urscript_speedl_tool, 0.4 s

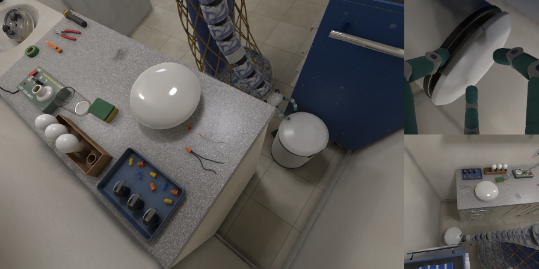R 275 1020 495, 66 53 -53, 39 -85 -36, 60, tips 0 -38 147, 32 19 147, -33 19 146. Camera 1414, -19 91 37, 98 21 0

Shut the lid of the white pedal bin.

speedl(in_tool([0.001, -0.017, 0.008, -0.02, -0.01, -0.02]), a=5)
rq_move(149)
set_thumb([0.000, 0.000, 0.000])
set_index([0.000, 0.000, 0.000])
set_middle([0.000, 0.000, 0.000])
